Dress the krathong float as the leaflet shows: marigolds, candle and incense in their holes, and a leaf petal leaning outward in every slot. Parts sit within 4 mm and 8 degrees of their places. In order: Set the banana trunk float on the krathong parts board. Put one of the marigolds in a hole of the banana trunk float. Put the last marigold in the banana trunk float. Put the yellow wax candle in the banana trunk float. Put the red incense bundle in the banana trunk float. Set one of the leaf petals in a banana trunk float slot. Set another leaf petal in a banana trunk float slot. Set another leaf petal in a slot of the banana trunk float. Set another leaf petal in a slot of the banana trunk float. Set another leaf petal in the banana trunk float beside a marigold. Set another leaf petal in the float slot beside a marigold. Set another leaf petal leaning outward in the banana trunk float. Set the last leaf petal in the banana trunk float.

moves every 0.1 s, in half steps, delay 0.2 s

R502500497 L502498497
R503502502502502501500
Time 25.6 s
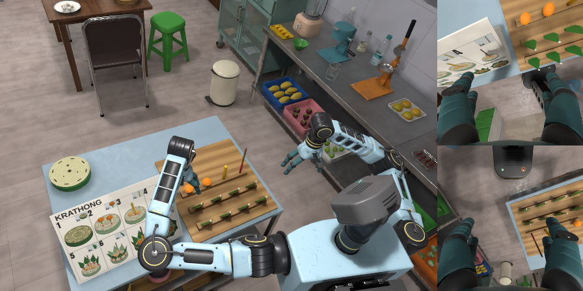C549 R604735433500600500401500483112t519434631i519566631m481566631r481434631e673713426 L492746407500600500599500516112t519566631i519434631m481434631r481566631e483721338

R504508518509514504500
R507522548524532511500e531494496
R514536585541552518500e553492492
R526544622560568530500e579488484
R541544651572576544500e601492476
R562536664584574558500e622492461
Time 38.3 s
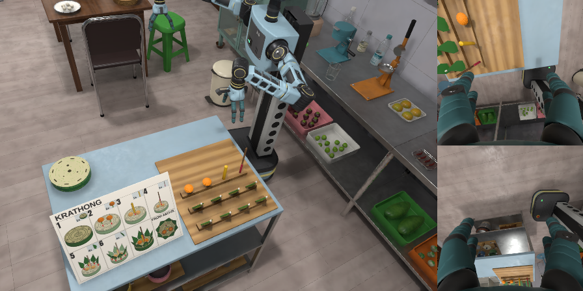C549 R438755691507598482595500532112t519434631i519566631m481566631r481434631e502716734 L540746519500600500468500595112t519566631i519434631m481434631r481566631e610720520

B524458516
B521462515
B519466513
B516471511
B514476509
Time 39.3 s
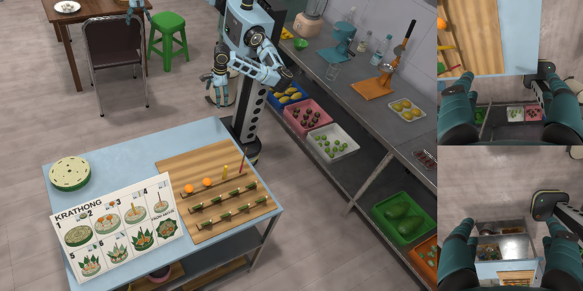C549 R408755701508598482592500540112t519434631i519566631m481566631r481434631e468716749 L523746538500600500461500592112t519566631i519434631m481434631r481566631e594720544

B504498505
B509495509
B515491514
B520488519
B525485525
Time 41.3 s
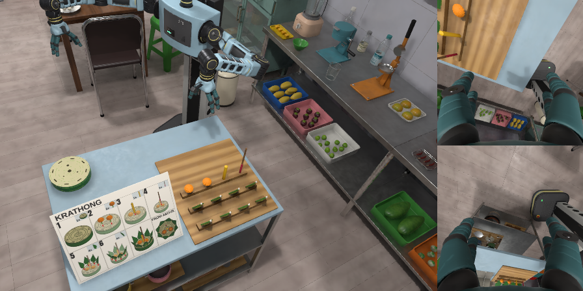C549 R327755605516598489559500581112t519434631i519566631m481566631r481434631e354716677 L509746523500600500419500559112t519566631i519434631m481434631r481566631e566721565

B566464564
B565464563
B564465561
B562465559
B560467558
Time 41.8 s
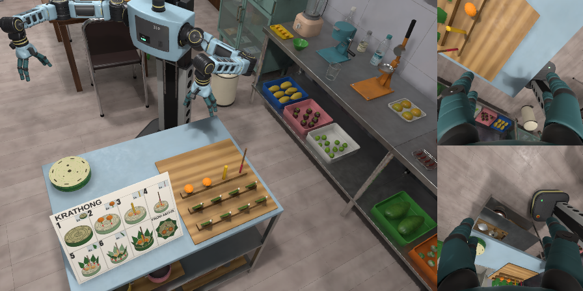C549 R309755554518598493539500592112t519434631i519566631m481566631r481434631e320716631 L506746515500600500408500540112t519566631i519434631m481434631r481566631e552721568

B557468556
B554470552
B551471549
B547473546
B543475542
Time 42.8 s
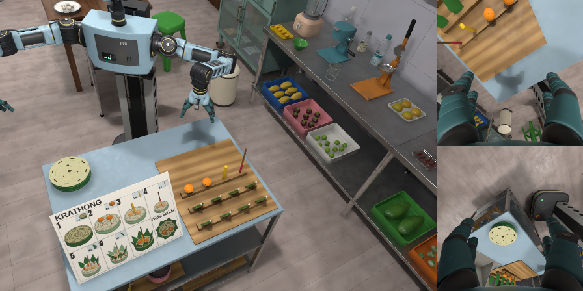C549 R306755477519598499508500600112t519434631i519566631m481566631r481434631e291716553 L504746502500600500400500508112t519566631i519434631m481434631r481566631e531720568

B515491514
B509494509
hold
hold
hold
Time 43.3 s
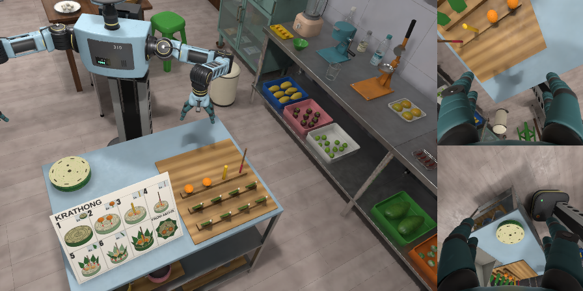C549 R307755466519598500503500600112t519434631i519566631m481566631r481434631e289716541 L504746500500600500400500504112t519566631i519434631m481434631r481566631e528720567

hold
hold
hold
hold
hold
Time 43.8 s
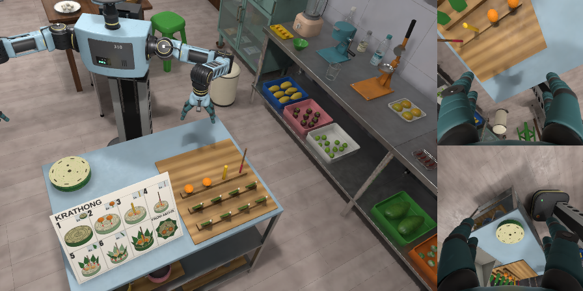C549 R307755466519598500503500600112t519434631i519566631m481566631r481434631e289716541 L505746500500600500400500504112t519566631i519434631m481434631r481566631e528721567

hold
hold
hold
R512514499t500505500i500495500m500495500r500505500 Lt500495500i500505500m500505500r500495500
R529532496500498500500t500512500i500488500m500488500r500512500 L496500503t500488500i500512500m500512500r500488500
R549566490500494500500t500512500i500488500m500488500r500512500 L495500502t500488500i500512500m500512500r500488500
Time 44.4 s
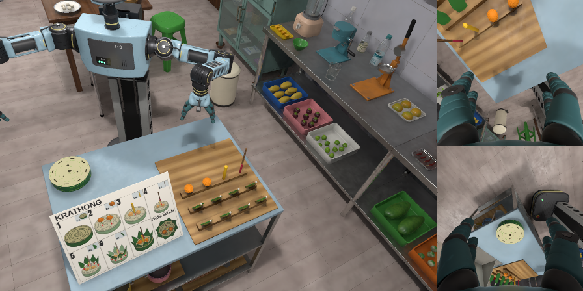C549 R307755466519598500503500600112t519434631i519566631m481566631r481434631e289716541 L505746501500600500400500504112t519566631i519434631m481434631r481566631e528721567

R567594485500488500500t500511500i500489500m500489500r500511500 L491502500t500489500i500511500m500511500r500489500
R578620480501480498500t500511500i500489500m500489500r500511500 L476508495497496501500t500489500i500511500m500511500r500489500
R586634477501476494500t500511500i500489500m500489500r500511500 L456518490496490503500t500489500i500511500m500511500r500489500
R589642476500474496500t500511500i500489500m500489500r500511500 L425536485491474505500t500489500i500511500m500511500r500489500e493522477
R585642479499476497500t500511500i500489500m500489500r500511500 L400554477487460509500t500489500i500511500m500511500r500489500e490530471
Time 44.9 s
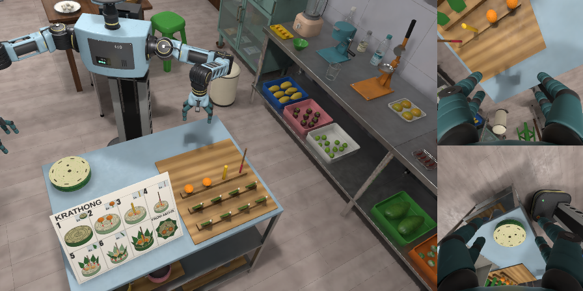C549 R319772463519598502495499600080t519453631i519549632m481549632r481451631e294723536 L502747500500600500400500503081t519548631i519451631m481451631r481549631e528723565

R578628480497478501500t500511500i500489500m500489500r500511500 L380572474485444513500t500489500i500511500m500511500r500489500e487538467
R569610482496480503500t500512500i500489500m500489500r500511500 L368580470485434517500t500488500i500511500m500511500r500489500
R549586486496486505500t500505500i500489500m500489500r500512500 L360582469491426520500t500495500i500512500m500512500r500488500
R530564492t500506500i500495500m500495500r500505500 L356580467495424520500t500494500i500505500m500505500r500495500
R512538497i500494499m500494499r500506499 L350576466503424517500i500506500m500506500r500494500
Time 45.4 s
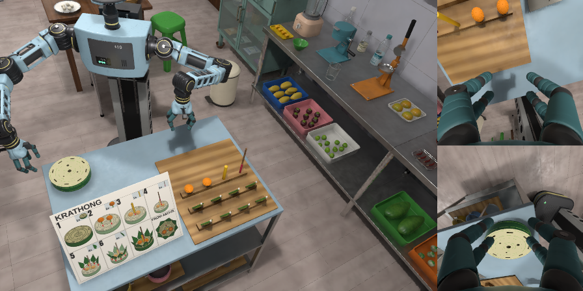C549 R336798458520598506479498598047t519470631i519533632m481533632r481467632e306733528 L480760494495599491405493470047t519530631i519467632m481467632r481533632e524732557

Rt500507498i500492498m500492498r500508498 L345570466510426516500t500493498i500508498m500508498r500492498e416574402
Rt500501499i500498499m500498499r500502499 L344568466513428515500t500498499i500502499m500502499r500498499e408560405
Ri500499500m500499500r500501500 L346568465515430516500t500501500i500501500m500501500r500499500
Rt500498501 L349572464515430516500t500502501
Rr500499501 L352574463512428517500
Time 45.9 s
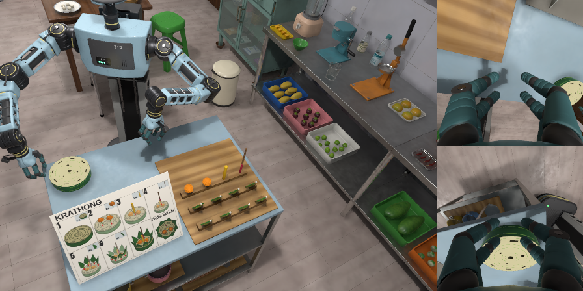C549 R338805457518598505477499597034t519475630i519525630m481525630r481475630e308736527 L450775486489599491435486425033t519524630i519475631m481475631r481525631e508746538

L350574462513428515500
L350572462513426515500
L352570463513428510500
L356568463512430508500
L374562467511438505500
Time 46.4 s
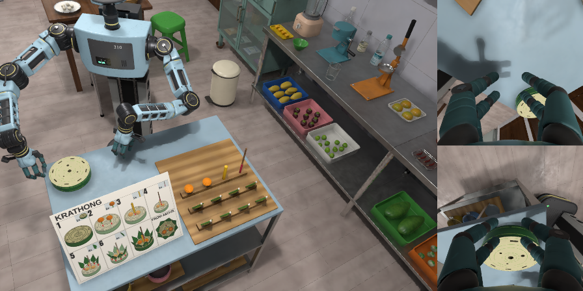C549 R338805457518598505477500597036t519474631i519526631m481526631r481474631e308736527 L419790478483598495481492402036t519526631i519474631m481474631r481526631e483756527

L395556470509446504500
L430548480505462503500
L457540488502476501500
L482526496
R503498504
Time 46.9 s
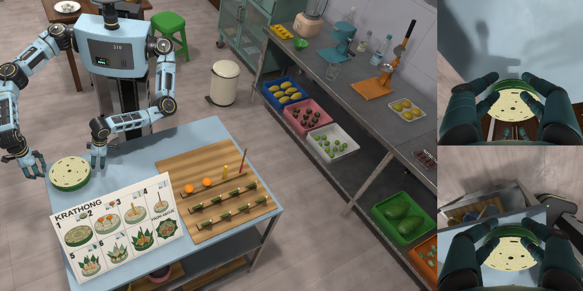C549 R338805457519598505477500597036t519474631i519526631m481526631r481474631e308735527 L396803471482598497520500402035t519526631i519474631m481474631r481526631e463758523

hold
hold
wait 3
R504498502 L503498504
hold
hold
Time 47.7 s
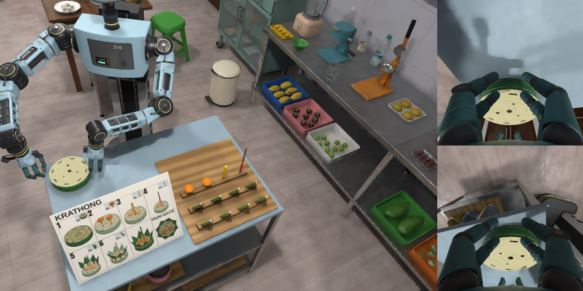C549 R338805457519598505477500597036t519474631i519526631m481526631r481474631e308736527 L394805470482598495523500403035t519526631i519474631m481474631r481526631e462758523

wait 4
R503510504 L503512504
R505524504 L503526504
R507540503 L501542503
R509546504 L498546499
R511544505 L494544499
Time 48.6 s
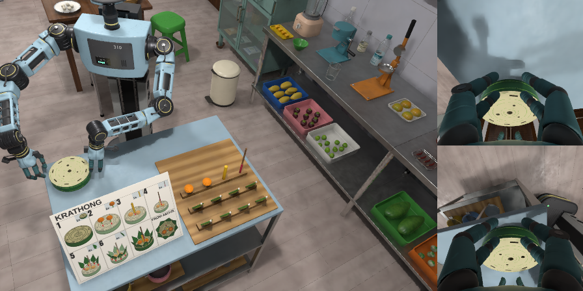C549 R339808457519598505477500597036t519474631i519526631m481526631r481474631e309737527 L394808471482598496523500403035t519526631i519474631m481474631r481526631e462759524

R511536505 L493536501
R509522504 L495524502
R505510504 L499510502
R503502504
hold
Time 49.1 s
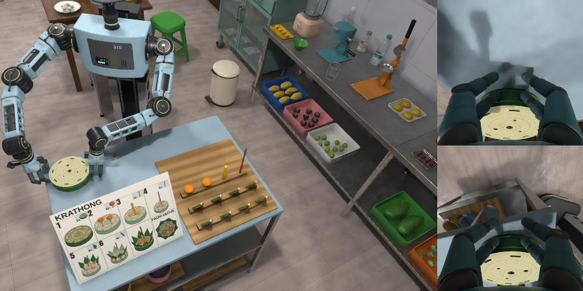C549 R340816458519598505477499597036t519474631i519526631m481526631r481474631e312740527 L393816470482598496523500403035t519526631i519474631m481474631r481526631e459760525

hold
R511498505 L491498500
R519494507 L483496499
R519478507 L483480499
R517460506 L487462500
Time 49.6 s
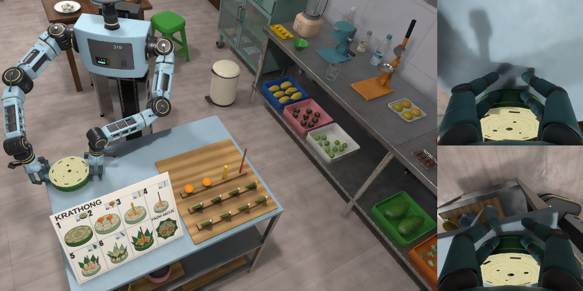C549 R341816458518598505477500597036t519474631i519526631m481526631r481473631e312740527 L392816470482598496523500403035t519526631i519474631m481474631r481526631e459760525

R516446503499498497500 L488446501
R517444506r500501499 L490440502
R517458506 L490454502
R517476506m500501500r500502499
Lr500501500
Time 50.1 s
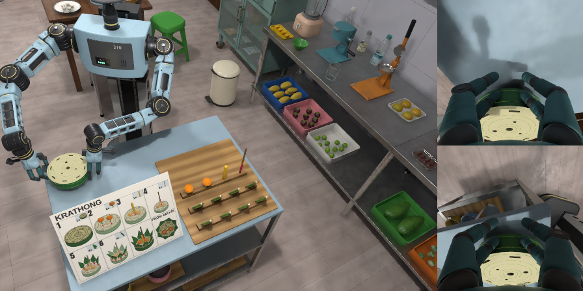C549 R341808458518598504477500597036t519474631i519526631m481526631r481473631e308737527 L392808470483598496523500403035t519526631i519474631m481474631r481526631e459758523

Rm500501501
Lm500501499
R517494506r500502500 Lr500501499
hold
Rr500503500 B500501502
B500502505
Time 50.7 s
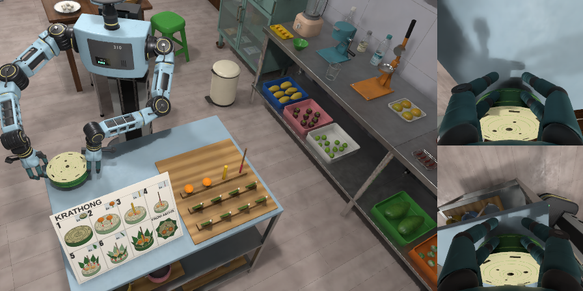C549 R341807458518598504477500597036t519474631i519526631m481526631r481473631e308736527 L392807470483598496523500403035t519526631i519474631m481474631r481526630e459757523

Lr500501501 B500503508
B500504510
Lm500501500 B500505512
B501505514
Rm500500499 B501506516
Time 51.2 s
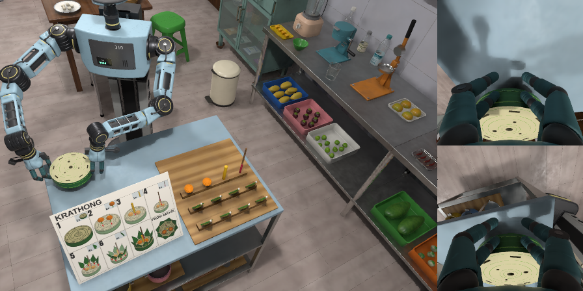C549 R347807456518598505474500597036t519474631i519526631m481526632r481474631e312736525 L397807469483598495526500403035t519526631i519474631m481474631r481526631e463757525

Rr500503499 B500507517
B500507518
B500507518
Lm500501501 B501507518
B500506517
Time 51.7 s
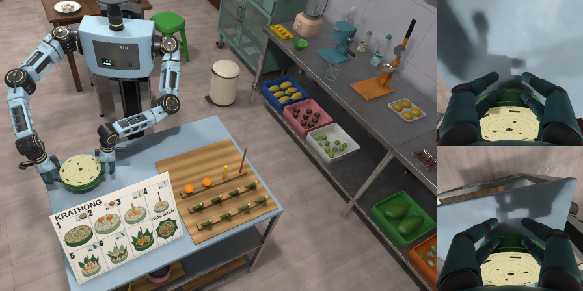C549 R359807453517598506469500595036t519474631i519526631m481527631r481474631e320736519 L409807469483598494531500405035t519526631i519474631m481474631r481526631e471757528

B500506516
Rm500499501 B500506515
B501505513
B501504511
Lm500501499 B500503509
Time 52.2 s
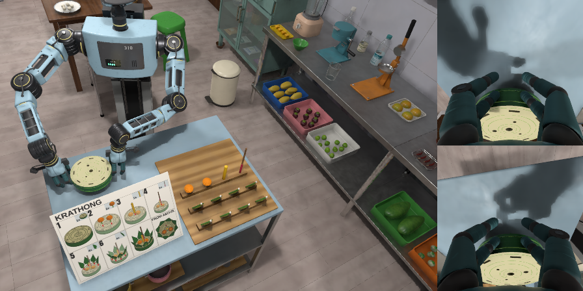C549 R370807450517598507463500593036t519474631i519526631m481527631r481474631e328736514 L419807469484598493537500407035t519526631i519474631m481474632r481526631e478757532

Rm500499500 B500502506
hold
B500501501
B500501502
B500502505
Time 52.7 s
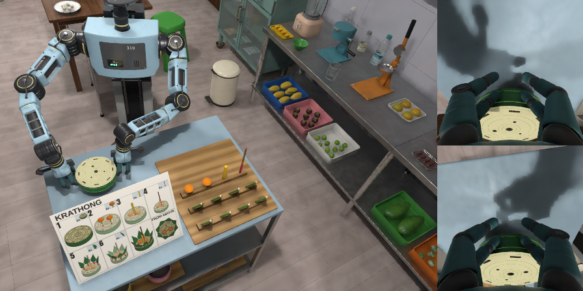C549 R374807449517598507461500592036t519474631i519526631m481526631r481474631e330736513 L422807470484598493538500408035t519526631i519474631m481474631r481526631e480757533

B500503507
B500504509
B500504511
B500505513
B501505515
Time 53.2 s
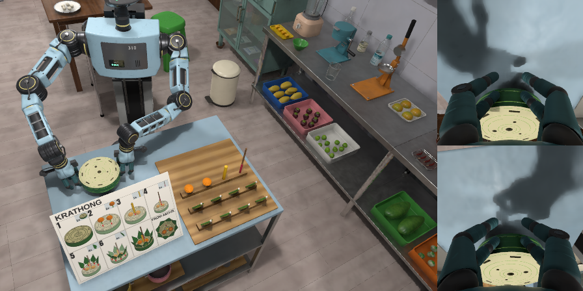C549 R379807449517598508459500591036t519474631i519526631m481526631r481474631e334736511 L427807470484598493541500409035t519526631i519474631m481474631r481526631e483757535

Rm500499499 Lr500500501 B501506516
B500506517
B500507517
B500507518
Rr500504500 Lr500500499 B501507518
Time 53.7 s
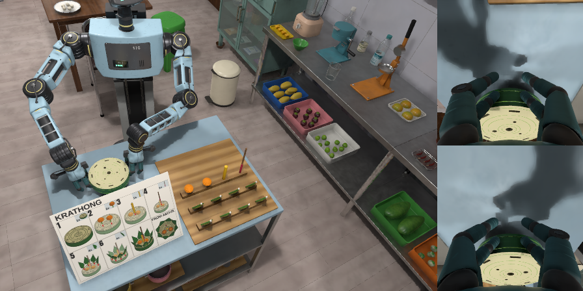C549 R391807447516598509454500589036t519474631i519526631m481526631r481474631e342736507 L438807471485598492546500411035t519526631i519474631m481474631r481526632e490757540

B500507518
Lm500502500 B500507518
Lr500501500 B500506517
Rm500498501 B501506515
B501505513
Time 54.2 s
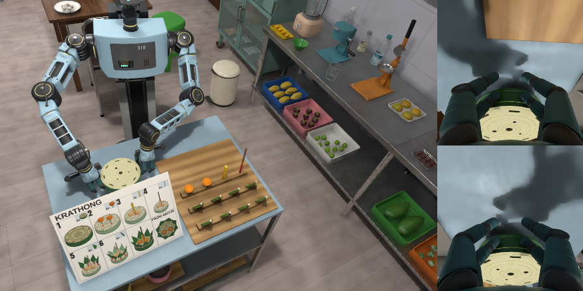C549 R404807447516598510448500586036t519474631i519526631m481526631r481474631e352736503 L449807474485598491552500414035t519526631i519474631m481474631r481526631e497757545

B500505512
Rr500504499 B500504510
B500503508
B500502505
hold
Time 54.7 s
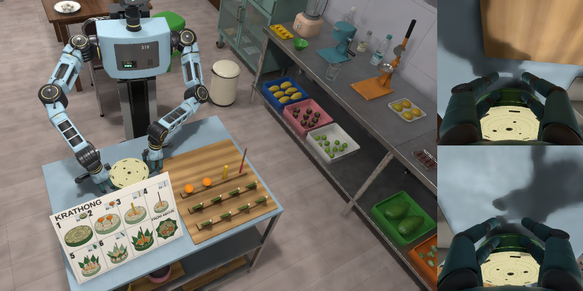C549 R413807447515598510445500584036t519474631i519526631m481526632r481474632e358736501 L457807476485598490555500416035t519526631i519474631m481474631r481526631e501757549

Rm500498499r500504498 Lm500502499 B500500501
B500501502
B500502505
B501503507
B501503509
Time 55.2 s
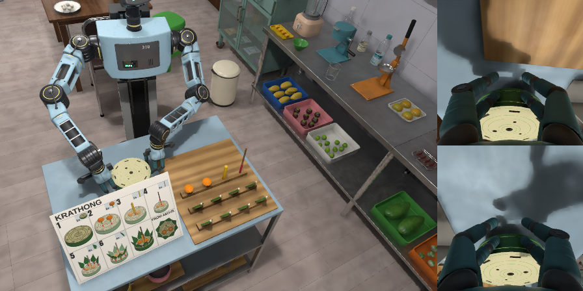C549 R414807447515598510444500583036t519474631i519526631m481526631r481474631e360736500 L458807476486598490556500417035t519526631i519474631m481474631r481526631e502757550

B500504511
B500505513
Rm500499500 B500506515
L490492498m500501500 B500506516
B500506517
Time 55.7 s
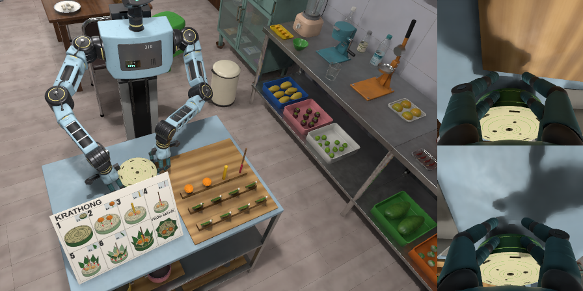C549 R423807447515598511441500581036t519474631i519526631m481526631r481474631e366736498 L466807478486598489559500419035t519526631i519474631m481474631r481526631e507757553

Rr500505500 B501507518
B501507518
B500507518
B500507518
Rr500505499 B500507517
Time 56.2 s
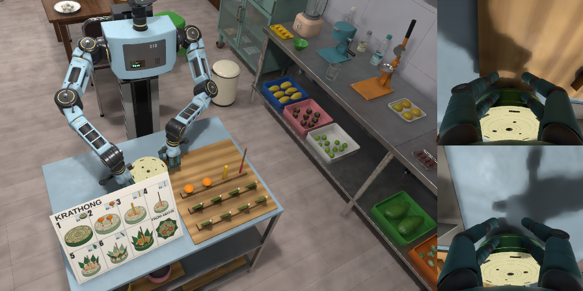C549 R436807448514598512436500577036t519474631i519526631m481526631r481474631e376736496 L477807482487598489564500423035t519526631i519474631m481474631r481526631e513757560

B501506516
B500505515
B500505513
Lm500502500r500499500 B500504511
Lr500499500 B501504509
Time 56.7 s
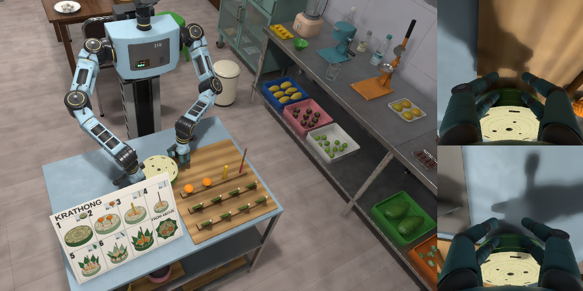C549 R448807450513598513432500573036t519474631i519526631m481526631r481474631e385736495 L486807486487598488568500427035t519526631i519474631m481474631r481526631e518757566

Lr500500499 B500503507
Lm500502500r500501500 B500502505
Rm500498500 Lr500501500
hold
Rr500505498
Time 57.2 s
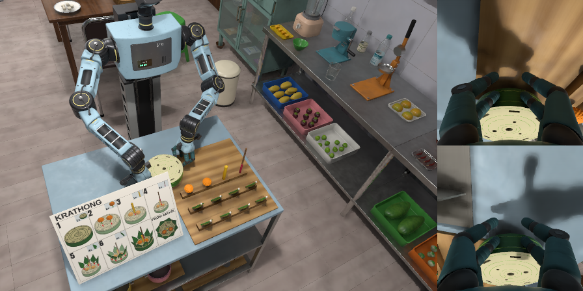C549 R452807451513598513430500571036t519474631i519526631m481526631r481474631e388736494 L490807488488598488570500428035t519526631i519474631m481474631r481526631e520757568

hold
Lr500500501
hold
hold
R527496526502504499500 L508494502498502504500
R543496539502508499500 L531494511498508504500
